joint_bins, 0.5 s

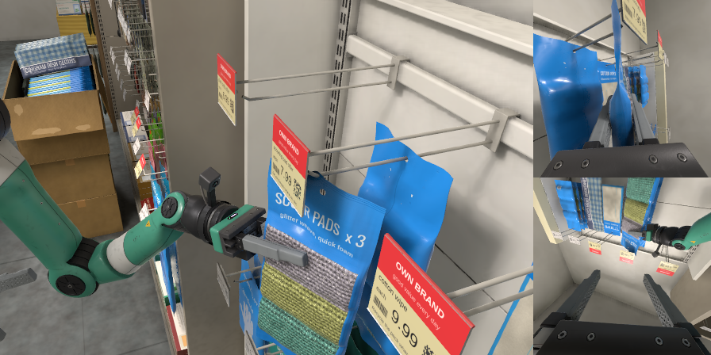R joints -57 -5 122 1 -7 -1, 249 186 1321, 51 78 36, -84 54 0, 80. L joints 54 16 116 -119 43 -42, 409 518 1363, 93 27 23, 28 -96 1, 26. Torso joints 462. Base. Camera 722 221 1752, -68 50 -54, 58 82 3

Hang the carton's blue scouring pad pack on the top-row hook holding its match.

128 128 128 128 128 128 255 150 161 69 209 185 78 76 128 128 128 128
